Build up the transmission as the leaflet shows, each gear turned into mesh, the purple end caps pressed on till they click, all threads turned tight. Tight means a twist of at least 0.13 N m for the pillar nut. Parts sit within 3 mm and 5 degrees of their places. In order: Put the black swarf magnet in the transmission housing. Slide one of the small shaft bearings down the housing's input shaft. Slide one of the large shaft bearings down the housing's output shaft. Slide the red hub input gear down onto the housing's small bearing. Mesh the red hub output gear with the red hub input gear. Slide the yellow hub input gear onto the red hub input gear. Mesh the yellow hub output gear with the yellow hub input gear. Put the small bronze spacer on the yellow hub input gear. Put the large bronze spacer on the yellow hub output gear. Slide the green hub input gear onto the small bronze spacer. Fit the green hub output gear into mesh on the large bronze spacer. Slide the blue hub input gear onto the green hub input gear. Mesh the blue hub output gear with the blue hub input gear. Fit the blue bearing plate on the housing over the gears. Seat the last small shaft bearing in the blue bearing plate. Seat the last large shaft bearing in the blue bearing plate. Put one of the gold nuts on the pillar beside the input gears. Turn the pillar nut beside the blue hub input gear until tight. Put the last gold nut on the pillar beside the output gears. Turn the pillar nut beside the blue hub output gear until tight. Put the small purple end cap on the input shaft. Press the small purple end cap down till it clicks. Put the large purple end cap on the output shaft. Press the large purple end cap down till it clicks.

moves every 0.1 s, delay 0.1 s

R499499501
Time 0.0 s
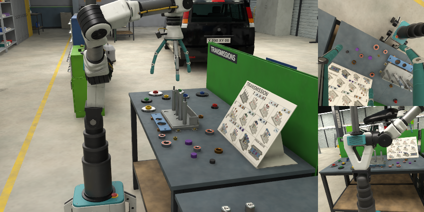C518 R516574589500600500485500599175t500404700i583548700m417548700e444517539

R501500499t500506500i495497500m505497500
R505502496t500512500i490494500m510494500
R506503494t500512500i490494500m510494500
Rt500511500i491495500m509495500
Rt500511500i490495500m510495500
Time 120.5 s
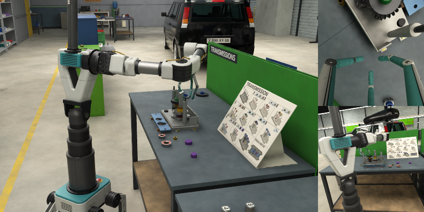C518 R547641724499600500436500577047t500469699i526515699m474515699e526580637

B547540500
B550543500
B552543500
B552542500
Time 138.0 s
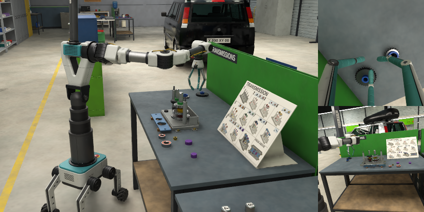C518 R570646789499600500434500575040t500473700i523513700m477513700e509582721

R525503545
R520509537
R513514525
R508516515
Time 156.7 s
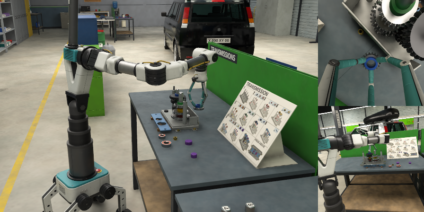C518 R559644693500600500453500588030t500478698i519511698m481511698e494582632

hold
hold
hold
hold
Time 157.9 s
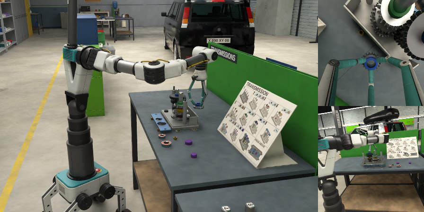C518 R559639691500600500453500588030t500478698i519511698m481511698e494580631

R474436482500494500500
R468436478500493500500
R463441474500491500500
R459448471500490500500
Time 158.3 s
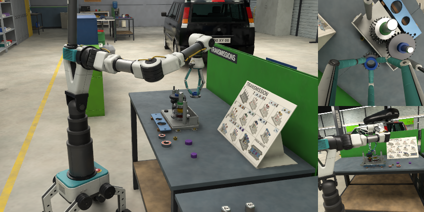C518 R552622686500600500448500585030t500478698i519511698m481511698e491577627

R455462468500489500500
R455477468500489500500
R461492472499491500500
R470501479499493501500
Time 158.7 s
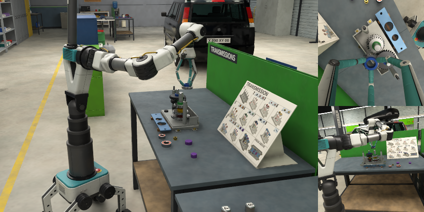C518 R539609677501600500438500579030t500478698i519511698m481511698e482572617

R482503489500496501500
R491502495
hold
hold
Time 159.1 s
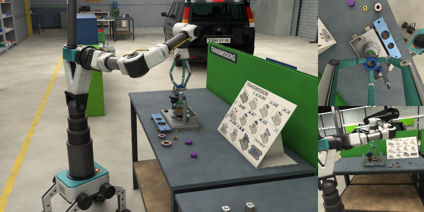C518 R531610671500600500433500575030t500478698i519511698m481511698e474568611

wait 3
R499498501
Rt500521494i472483488
hold
R499497500
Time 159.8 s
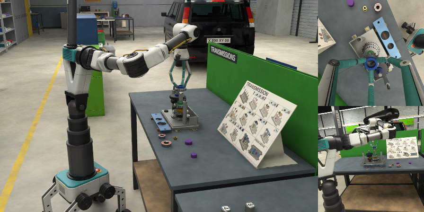C518 R531610671500600500434500575030t500478698i519511698m481511698e474568611

hold
hold
hold
R498504501
R499510501e498503498
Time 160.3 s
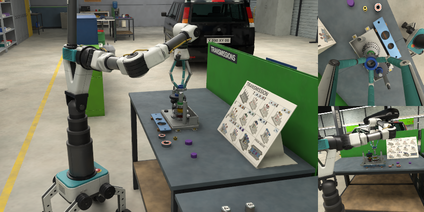C518 R532610671500600500434500575030t500478698i519511698m482511698e474568611

R499515501e496501497
R499517501e495501496
R498521500500501500500
R498525500
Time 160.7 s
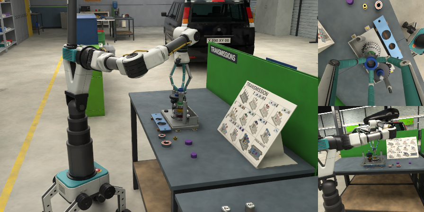C518 R532615671500600500434500575030t500478698i519511698m482511698e473569610

R498525500
R498521500500501500500
R498516501
R498513500t500516495i478488491m522487491
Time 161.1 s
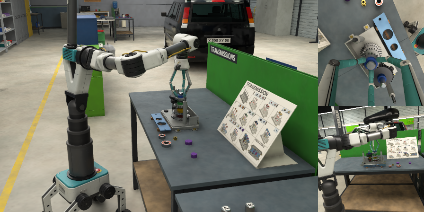C518 R532624671499600500434500575030t500478698i519511698m482511698e471568609

Rt500505499i492496498m508495498
Rt500499500i501500500m499500500
Rt500499500i501500500m499501500
Rt500499500i501501500m499501500
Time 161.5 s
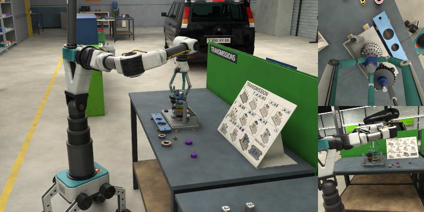C518 R532627671500600500435500576034t500476699i521512699m480512699e470567608

Rt500498500i501501500m499501500
Rt500495500i504502500m496502500
Ri504502500m495502500
Rt500497501m496502501
R498491501500499499500i502501501
